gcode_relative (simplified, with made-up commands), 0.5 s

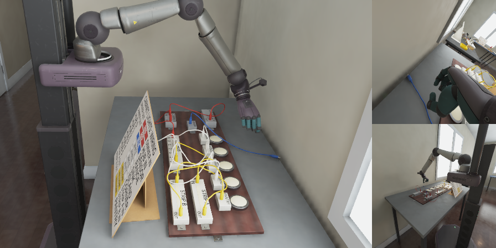R 683 -82 899, 18 -8 -98, 10 -99 10, 9, tips 18 30 106, 18 64 108, 6 44 75, -10 40 67, -22 39 60. Base. Camera 253 -1192 1510, 12 88 -46, 99 -10 6

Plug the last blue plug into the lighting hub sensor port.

G91 G1 X54.2 Y-8.9 Z-48.6 A4.5 B-15.2 C-10.3 S9.3
